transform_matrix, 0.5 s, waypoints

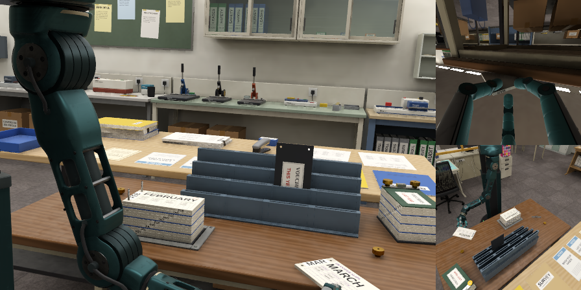R 420 -400 -2, 100 1 0, -1 87 50, 26, tips 0 -21 152, 18 11 153, -19 11 152. Base. Camera -365 -680 461, 79 58 -19, 60 -80 4
matrix: -0.006 -0.011 1.000 0.420 0.497 0.868 0.012 -0.400 -0.868 0.497 0.001 -0.002; gripper: 0.026; thumb: 0.000 -0.021 0.152; index: 0.018 0.011 0.153; middle: -0.019 0.011 0.152
base: 0.000 0.000 0.000

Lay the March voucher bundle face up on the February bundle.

matrix: -0.005 -0.009 1.000 0.438 0.500 0.866 0.010 -0.401 -0.866 0.500 0.000 -0.002; index: 0.018 0.010 0.152; middle: -0.018 0.011 0.152
